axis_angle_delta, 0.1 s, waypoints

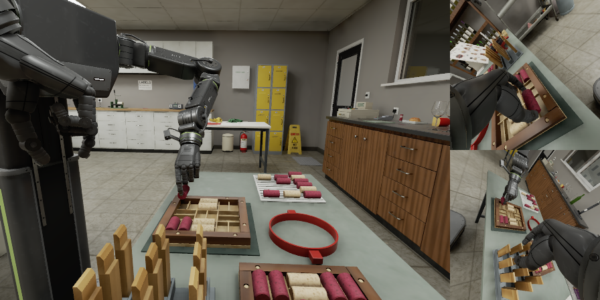R 452 -301 242, 0 0 -100, 34 94 0, 15, tips 12 20 104, 13 60 105, 5 36 62, -9 34 55, -18 32 50. L 409 33 72, 0 0 -100, -32 95 0, 29, tips 13 -10 104, 13 -66 105, 6 -38 53, -8 -36 47, -19 -35 43. Base. Camera 709 -477 301, -33 92 -21, 94 34 2

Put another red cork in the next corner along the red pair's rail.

right position: 0.0 0.1 0.0; rotation: -0.25 -0.68 0.69 0.4; gripper: 1.5; thumb: 0.0 0.1 0.0; index: 0.0 -0.1 0.0; middle: 0.0 0.0 0.0; ring: 0.0 0.0 0.0; little: 0.1 0.0 -0.1
left position: -0.1 -0.2 -0.5; rotation: -0.95 -0.26 -0.20 0.3; gripper: 1.4; thumb: 0.1 -1.7 -0.2; index: 0.1 1.5 -0.2; middle: 0.0 0.0 0.0; ring: 0.0 0.0 0.0; little: 0.0 0.0 0.0
base: 0.0 0.0 0.0
